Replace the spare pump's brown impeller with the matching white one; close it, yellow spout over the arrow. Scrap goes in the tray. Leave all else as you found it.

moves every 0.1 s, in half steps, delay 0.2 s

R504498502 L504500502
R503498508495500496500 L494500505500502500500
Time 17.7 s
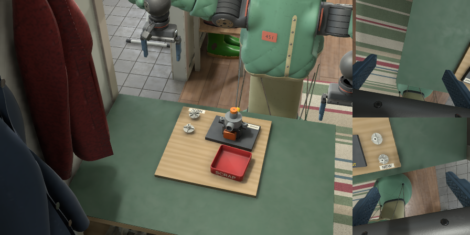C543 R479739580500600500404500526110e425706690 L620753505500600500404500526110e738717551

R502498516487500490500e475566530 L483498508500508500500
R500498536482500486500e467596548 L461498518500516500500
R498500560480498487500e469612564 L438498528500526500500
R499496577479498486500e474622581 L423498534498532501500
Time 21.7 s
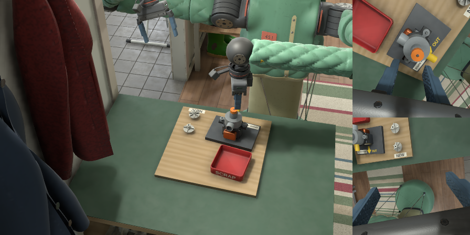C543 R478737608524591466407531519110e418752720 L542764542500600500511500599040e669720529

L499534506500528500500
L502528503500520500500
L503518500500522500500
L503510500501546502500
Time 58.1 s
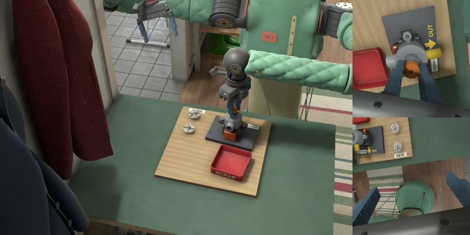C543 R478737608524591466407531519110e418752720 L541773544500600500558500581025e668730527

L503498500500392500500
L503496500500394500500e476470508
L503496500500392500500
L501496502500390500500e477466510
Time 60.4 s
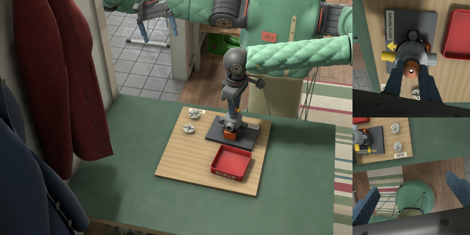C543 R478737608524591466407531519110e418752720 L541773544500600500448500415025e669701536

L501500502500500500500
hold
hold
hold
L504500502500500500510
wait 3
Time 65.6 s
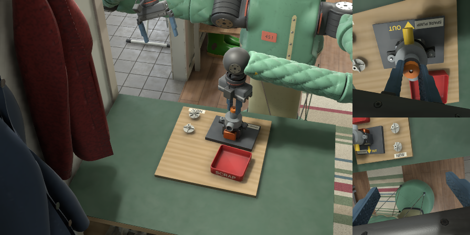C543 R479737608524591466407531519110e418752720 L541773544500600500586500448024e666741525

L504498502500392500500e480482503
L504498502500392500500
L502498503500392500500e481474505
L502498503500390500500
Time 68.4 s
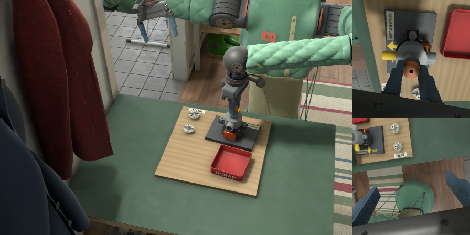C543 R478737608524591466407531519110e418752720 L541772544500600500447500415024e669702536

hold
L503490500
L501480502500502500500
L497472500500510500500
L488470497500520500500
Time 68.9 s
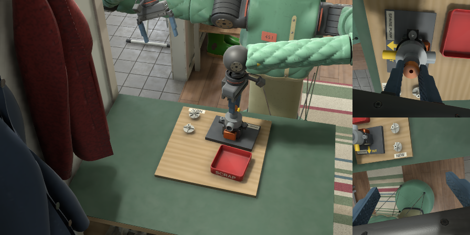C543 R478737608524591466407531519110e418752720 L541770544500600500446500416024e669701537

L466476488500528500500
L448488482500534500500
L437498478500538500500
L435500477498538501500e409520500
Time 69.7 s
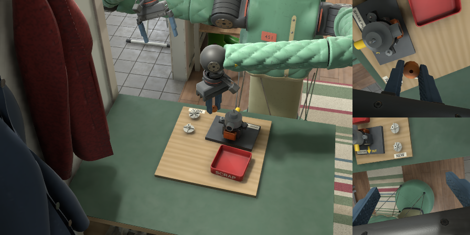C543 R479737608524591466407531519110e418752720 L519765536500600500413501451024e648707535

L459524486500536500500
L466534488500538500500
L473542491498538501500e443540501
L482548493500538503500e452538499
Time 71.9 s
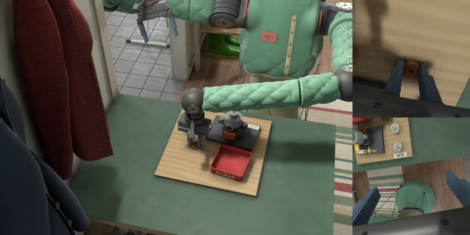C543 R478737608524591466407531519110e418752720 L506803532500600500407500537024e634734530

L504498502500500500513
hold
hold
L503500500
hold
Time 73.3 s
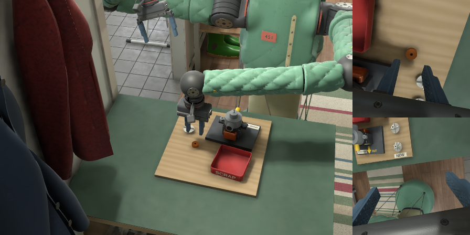C543 R479737608524591466407531519110e418752720 L506780532500600500407500537037e635723532

L560430522e528468504
L582452528e549476498
L593476532e558490493
L594492531e561496494
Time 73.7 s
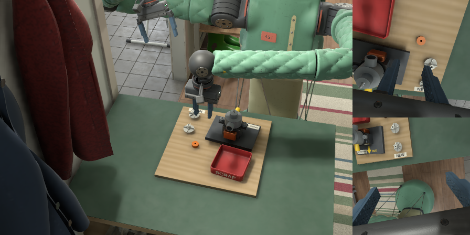C543 R479737608524591466407531519110e418752720 L518765536500600500407500537037e647715533

L587500531e555498496
L571506526
L556516520
L537528512
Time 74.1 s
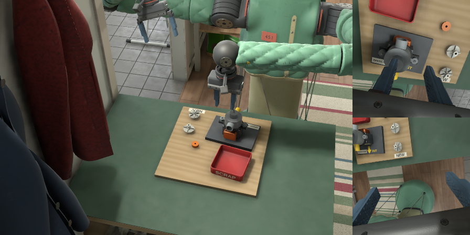C543 R479737608524591466407531519110e418752720 L537765542500600500407500537044e664713531

L522538506
L511544504
L505544504
L504538502e474516495
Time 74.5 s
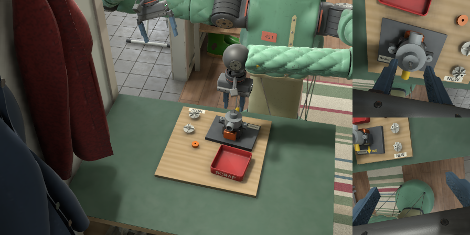C543 R478737608524591466407531519110e418752720 L541772544500600500407500537044e669718530

L503526500e475510497
L503512500e476506498
hold
L501500502
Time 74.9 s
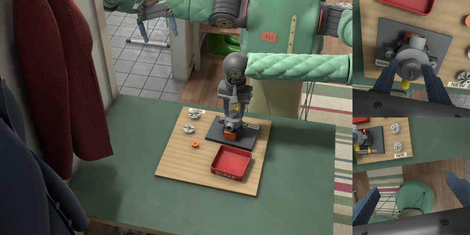C543 R479737608524591466407531519110e418752720 L541778544500600500407500537044e669720529

L501500502500500500477
hold
hold
L504498502
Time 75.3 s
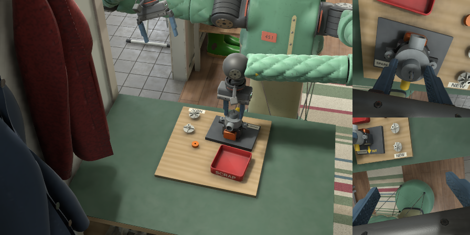C543 R478737608524591466407531519110e418752720 L541779544500600500407500537034e669720529

hold
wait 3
L503490500
L501478502
L501468502
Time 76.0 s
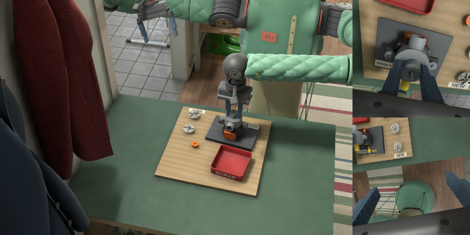C543 R478737608524591466407531519110e418752720 L541778544500600500407500537029e669720529

L503460500
L503446500
L501434502e476466511
L496428495
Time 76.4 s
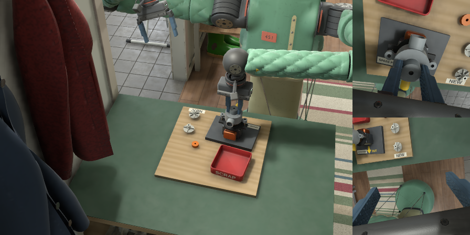C543 R478737608524591466407531519110e418752720 L541771544500600500407500537029e669716530

L485428484
L461456462
L438480442
L428496432e401506506
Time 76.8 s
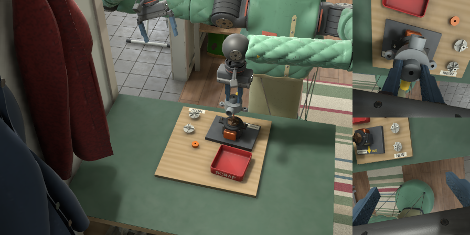C543 R479737608524591466407531519110e418752720 L539756541500600500407500537029e665710533

L424498430e396506509
L426498431e395512511
L428500432e391516513
L430508432e389520517
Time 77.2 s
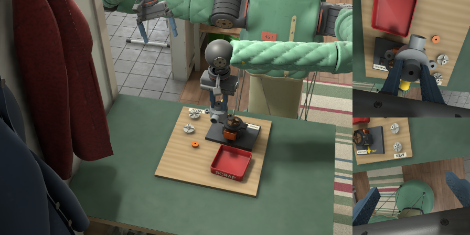C543 R478738608524591466407531519110e418752720 L522755526501600501407500537029e648712534

L432520434e388528518
L440542442e397538517
L454562457e416546512
L472582474e438554505
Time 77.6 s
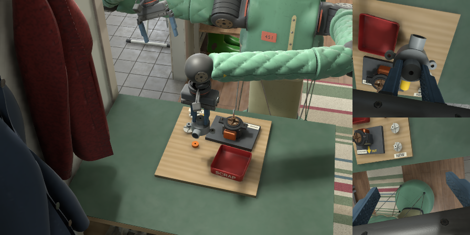C543 R478737608524591466407531519110e418752720 L507758511501600501407500537029e631716536

L489588489e459554499
L500594497498500501500e471556495
L503588500e474554495
L503580500e472546499
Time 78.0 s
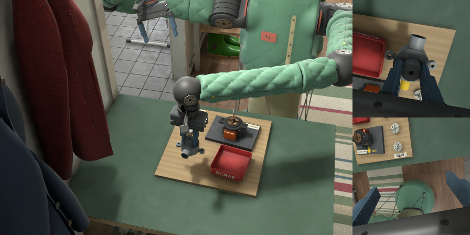C543 R479737608524591466407531519110e418752720 L501776506500600500407500537029e627726534

L501560502
L501544502
L504526502
L504518502
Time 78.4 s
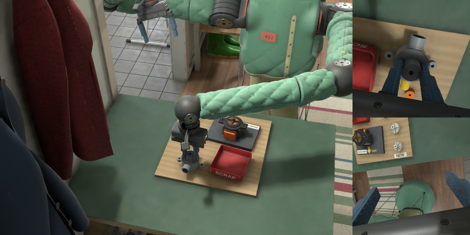C543 R478737608524591466407531519110e418752720 L501792506500600500407500537029e627733532

L504514502
L501508502
hold
hold
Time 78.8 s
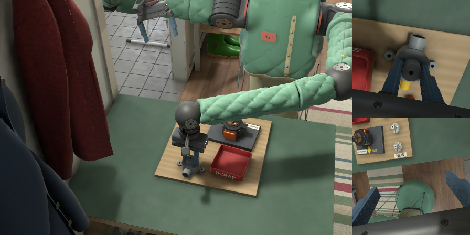C543 R479737608524591466407531519110e418752720 L501795506500600500407500537029e627735532

hold
L503500500500500500513
hold
hold
hold
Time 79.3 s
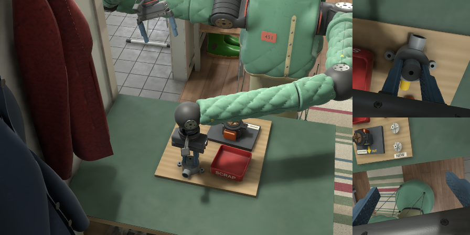C543 R478737608524591466407531519110e418752720 L501795506500600500407500537042e627735532

L504496502
L504486502
L502472503
L501450502
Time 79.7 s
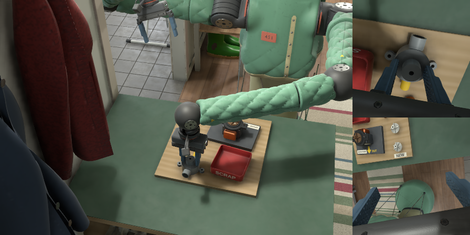C543 R478737608524591466407531519110e418752720 L501795506500600500407500537042e627734532

L504430502e469472516
L505416504e475460520
L510410507498500501486
L524414522
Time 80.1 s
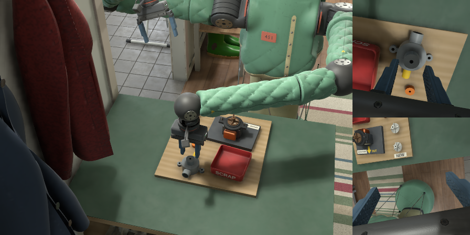C543 R478737608524591466407531519110e418752720 L501781506500600500407500537042e627727534

L540422535
L556446550e531468501
L568470562e543476497
L574486567e548488493
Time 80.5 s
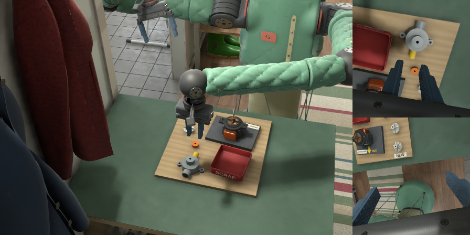C543 R479737608524591466407531519110e418752720 L509765513500600499407500537028e637718534

L576496570e550494492
L576500570e548496493
L575502568e545496496
L572502568e539494498
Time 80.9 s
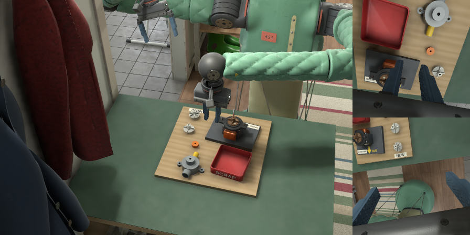C543 R478737608524591466407531519110e418752720 L526763530499600499407500537028e653715532

L568502562e533494500
L557506552
L542512538
L523516523
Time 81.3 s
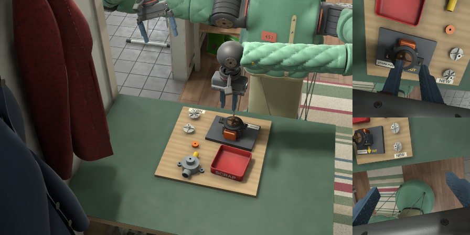C543 R479737608524591466407531519110e418752720 L538764541500600499407500537028e667713532

L510516510
L505510504
hold
hold
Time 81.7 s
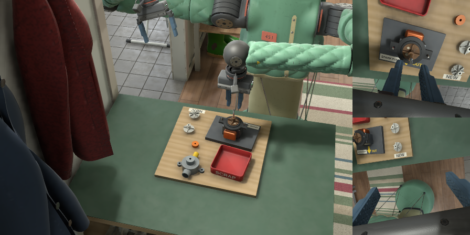C543 R478737608524591466407531519110e418752720 L541767544500600499407500537028e669715531

L503508500
L503520500
L503530500
L503534500
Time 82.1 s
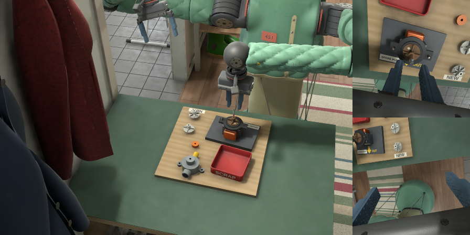C543 R479737608524591466407531519110e418752720 L541769544500600500407500537028e669716531

L502536503
L502538503e474516495
L502538503e474516495
L503534500e474518495
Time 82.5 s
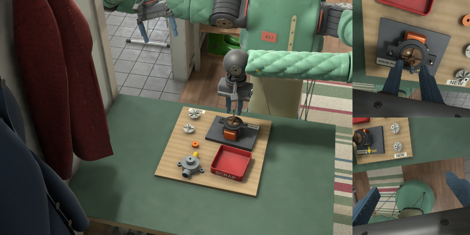C543 R478737608524591466407531519110e418752720 L541777544500600500407500537028e669719529

L503526500e474516495
L503518500e475510497
hold
hold
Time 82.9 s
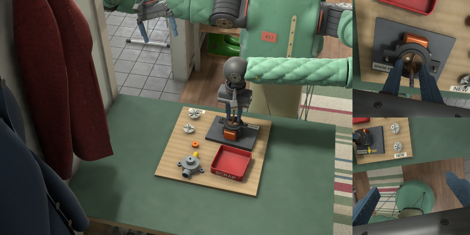C543 R478737608524591466407531519110e418752720 L541783544500600500407500537028e669722529

L502500503500500500472
hold
hold
hold
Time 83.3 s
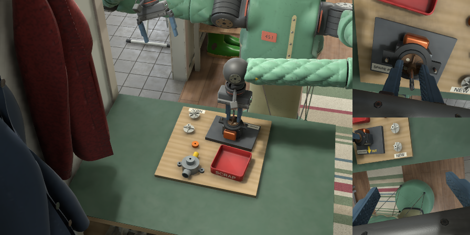C543 R478737608524591466407531519110e418752720 L541783544500600500407500537013e669722529

hold
hold
L503496500
L503494500
L503490500
L503488500
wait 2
L503492500
L503494500
L503498500
hold
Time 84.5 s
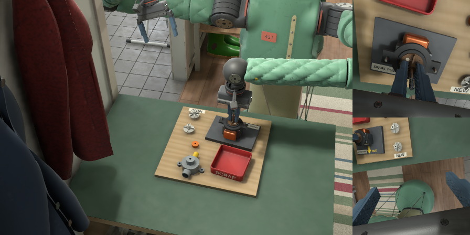C543 R479737608524591466407531519110e418752720 L541783544500600500407500537013e669722529

L503500500
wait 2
L502500499
L501500494 B497500500
L499500488 B494500500
L498500484 B492500500
L497500480 B490500500
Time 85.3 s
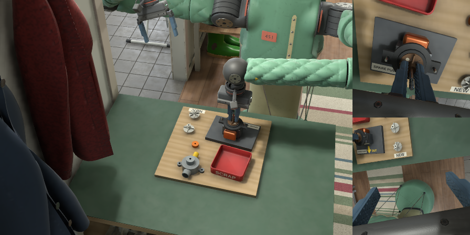C543 R479737609524591466407531519110e419752721 L541783544500600500407500537013e669723530

L496500475 B487500500
L495500474500500500500 B486500500
L495500471 B485500500
L495500471 B485500500
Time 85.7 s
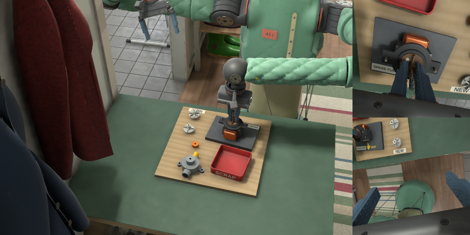C543 R480737614524591466407531519110e420752726 L541783544500600500407500537013e669724534

L495500474e470502500 B486500500
L496500478e470500500 B488500500
L497500480e470502500 B489501500
L498500484e472506499 B491501500
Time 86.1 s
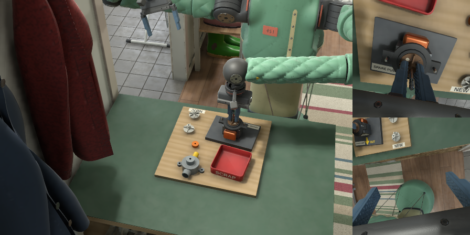C543 R482737620524591466407531519110e421752732 L541783544500600500407500537013e670724540

L500500490e474504500 B494500500
B496500500
L503500500
L504500502
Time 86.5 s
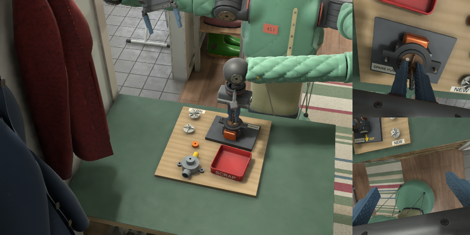C543 R483737622524591466407531519110e422752734 L541783544500600500407500537013e670724543

hold
hold
R511506494495498504460 L502498503
R521514481490498507460
R536526462490496510460
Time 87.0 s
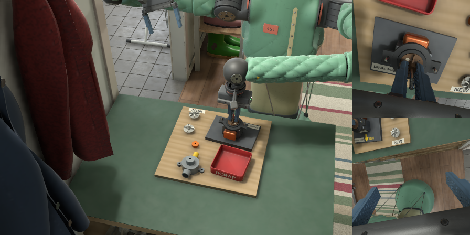C543 R484739621523591464406530517102e422752735 L541783544500600500407500537013e670724543

R553536447490496510460
R561546438489498509460
R566550434489498509460
R568552430489496509470
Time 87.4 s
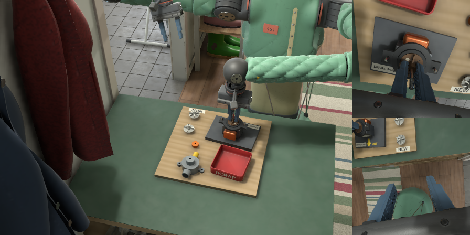C543 R493746611518589459404525514030e422745729 L541783544500600500407500537013e670724543

R569550429489496509500
R568550430487496510500
R569552429487496510500
R568552430489496509500
